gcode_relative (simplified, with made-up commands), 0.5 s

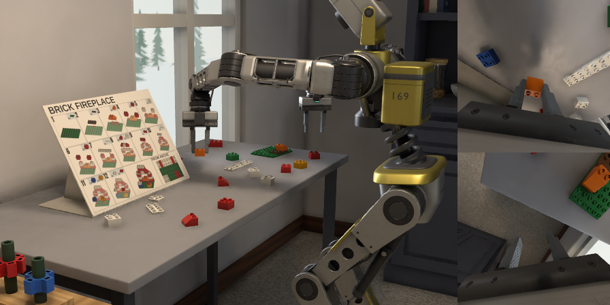R 340 -350 71, 0 0 -100, 80 60 0, 50. L 539 139 67, -11 21 -97, -87 -48 0, 31. Base. Camera -439 1731 479, 47 -86 -22, -88 -48 0

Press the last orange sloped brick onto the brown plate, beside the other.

T2 G91 G1 X-39.7 Y-91.5 Z15.5 A0.0 B0.3 C43.6 S0.0
